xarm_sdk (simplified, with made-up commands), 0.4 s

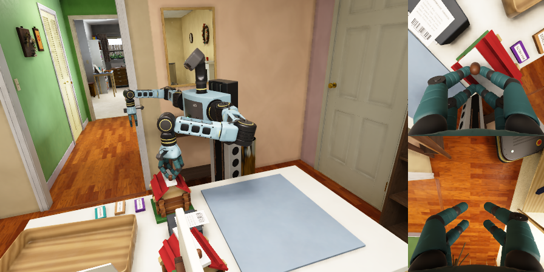R 310 -539 159, 0 0 -100, 26 96 0, 26, tips 18 -21 131, 19 21 131, -19 22 131, -19 -21 131. L 448 351 189, 0 0 -100, 57 -82 0, 11, tips 19 12 129, 19 -15 130, -19 -4 130, -19 5 130. Base. Camera 806 1147 674, -51 -78 -36, -82 56 -5
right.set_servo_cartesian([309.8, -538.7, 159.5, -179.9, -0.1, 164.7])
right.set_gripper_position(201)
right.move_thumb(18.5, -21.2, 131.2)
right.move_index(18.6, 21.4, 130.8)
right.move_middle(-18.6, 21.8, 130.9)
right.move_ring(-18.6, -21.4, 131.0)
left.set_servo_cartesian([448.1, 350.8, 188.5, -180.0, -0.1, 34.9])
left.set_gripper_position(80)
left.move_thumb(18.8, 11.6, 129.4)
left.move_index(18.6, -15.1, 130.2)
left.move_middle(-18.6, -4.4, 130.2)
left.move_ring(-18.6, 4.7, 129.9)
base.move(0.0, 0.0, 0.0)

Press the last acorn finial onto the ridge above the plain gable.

right.set_servo_cartesian([309.5, -539.0, 159.4, -179.8, -0.1, 164.7])
right.move_thumb(18.5, -20.6, 131.2)
right.move_index(18.6, 21.5, 130.8)
right.move_middle(-18.6, 21.0, 130.8)
right.move_ring(-18.6, -21.0, 130.9)
left.set_servo_cartesian([447.8, 350.6, 176.4, -180.0, 0.0, 34.9])
left.set_gripper_position(0)
left.move_thumb(18.9, -15.5, 113.3)
left.move_index(17.6, 28.7, 94.3)
left.move_middle(-18.6, 35.8, 92.7)
left.move_ring(-18.6, -34.5, 93.5)
base.move(0.1, -0.1, 0.0)
